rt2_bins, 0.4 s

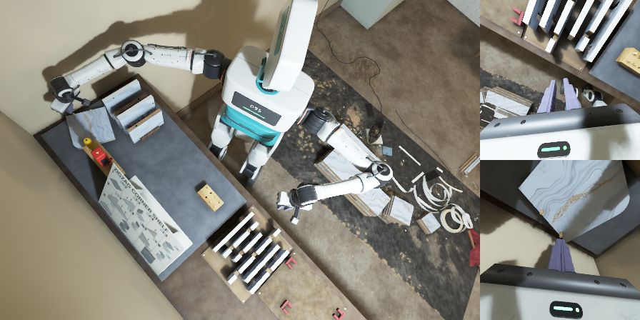R 424 -769 76, 2 -30 -95, 100 8 0, 0. L 382 301 184, 0 0 -100, 30 -96 0, 19. Base. Camera 734 39 1317, -37 0 -93, -44 88 18

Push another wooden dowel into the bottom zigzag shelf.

0 128 128 124 128 128 128 255 128 128 128 128 128 128 217 128 128 128
